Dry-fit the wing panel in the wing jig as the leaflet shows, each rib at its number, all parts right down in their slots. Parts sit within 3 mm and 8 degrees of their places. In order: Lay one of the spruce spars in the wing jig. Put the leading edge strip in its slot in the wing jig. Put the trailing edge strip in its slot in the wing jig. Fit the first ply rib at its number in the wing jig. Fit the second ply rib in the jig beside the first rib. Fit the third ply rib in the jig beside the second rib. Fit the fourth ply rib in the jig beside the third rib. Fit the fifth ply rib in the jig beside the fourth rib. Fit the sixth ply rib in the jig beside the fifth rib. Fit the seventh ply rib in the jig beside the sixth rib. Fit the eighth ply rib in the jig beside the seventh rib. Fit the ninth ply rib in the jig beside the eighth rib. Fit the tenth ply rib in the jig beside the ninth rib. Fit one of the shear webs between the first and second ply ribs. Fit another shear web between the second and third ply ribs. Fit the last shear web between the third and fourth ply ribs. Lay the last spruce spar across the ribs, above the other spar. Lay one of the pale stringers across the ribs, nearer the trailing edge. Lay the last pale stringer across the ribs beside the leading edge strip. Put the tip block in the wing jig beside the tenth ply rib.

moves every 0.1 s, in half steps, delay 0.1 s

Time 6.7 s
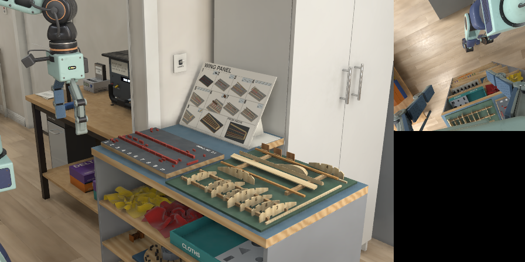C520 R423599541500600500446500584138e337512547

hold
B501499500
B504496501
B507492502
B511487504
B514483505
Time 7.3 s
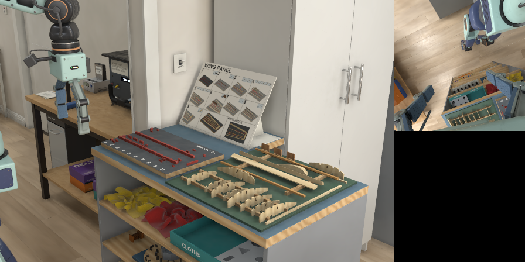C520 R427599540501600500445500584138e341512546

B517480505
B520477506
B523473507
B526470508
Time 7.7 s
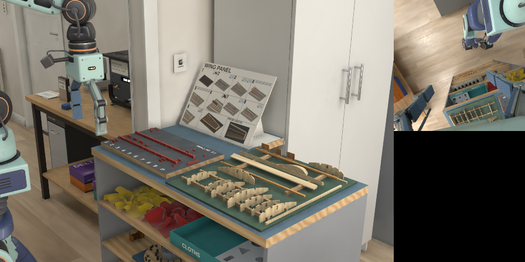C520 R439599539501600500444500583138e355512542

B527469509
B529467509
B531465510
B532464510
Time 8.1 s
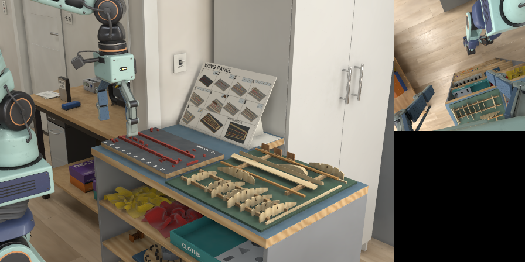C520 R458599536501600500442500581138e374512537

B533463510
B532463510
B532462510
B531464510
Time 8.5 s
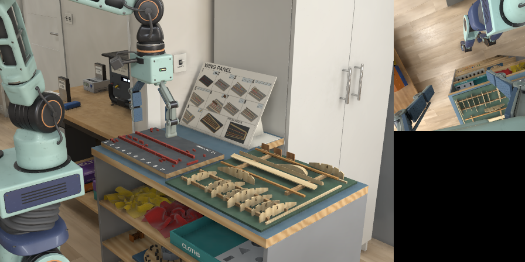C520 R480599534500600500439500579138e396512532

B531465510
B529467509
B527469508
B526471508
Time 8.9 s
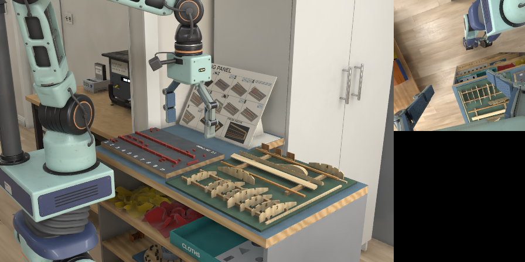C520 R503599532500600500437500577138e417512528

B523474507
B520476507
B517480506
B515483505
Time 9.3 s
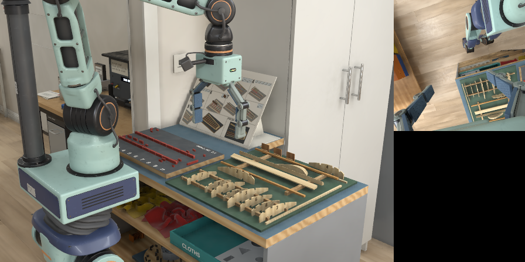C520 R517599531500600500435500576138e431512526

B511487503
B507491502
B504496501
hold
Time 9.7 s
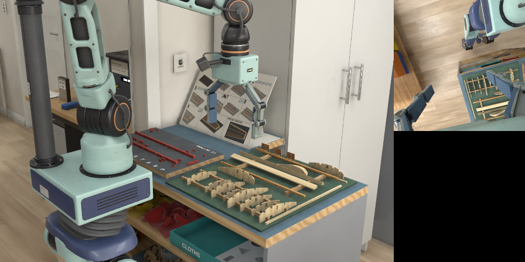C520 R523599531500600500435500576138e437512525

hold
hold
hold
hold
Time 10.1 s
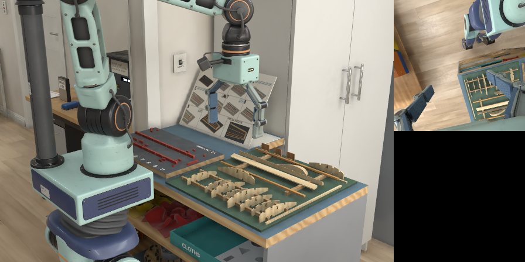C520 R523599531500600500435500576138e436512525

R508504512500496500500
R517510530500490500500
R531520553500480500500
R538528572500472500460
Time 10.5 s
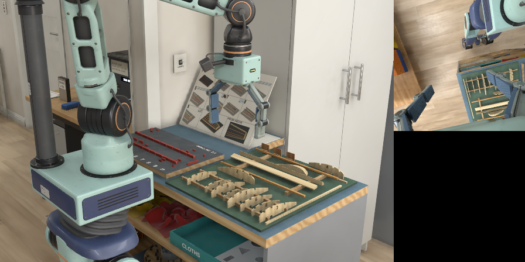C520 R526601538500600501429500570138e442510529

R538528572498470499460e549490537
R532526565501470498460e543492541
R530524560501468498460
R529526562501466498460
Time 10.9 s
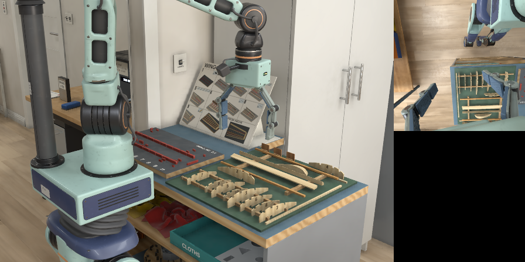C520 R534607553500600500414500551102e452509538

R530530564501466498460e554518463
R530534570501462498460e565524457
R530540579501454498460e578528467
R529544587501448498467e586532480
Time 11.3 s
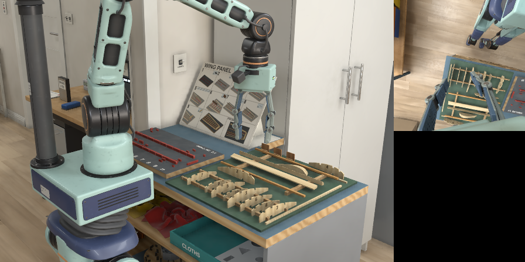C520 R540615568500600500403500523044e467514531

R525548590500446500500e590538490
R521550589501448498500e587540502
R519552590501448498500e585542512
R517552589501450498500e580544521
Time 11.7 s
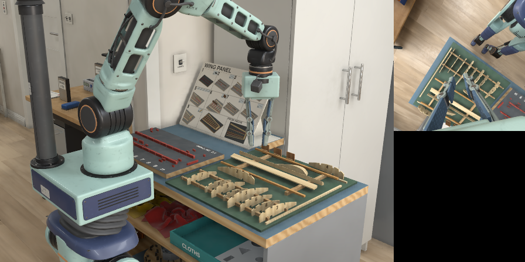C520 R545626588500600499401499483025e488523531

R515552588501452498500e577546528
R515552588503454499500e574548536
R515552588503456499500
R516548582501462498500
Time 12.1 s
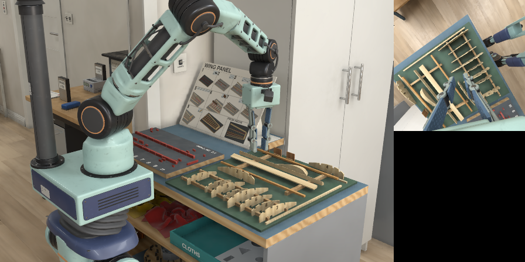C520 R547637605499600499411499453025e505534539

R516540571501470498500
R515530555501480498500
R510518535503488497500
R506508520503494497500
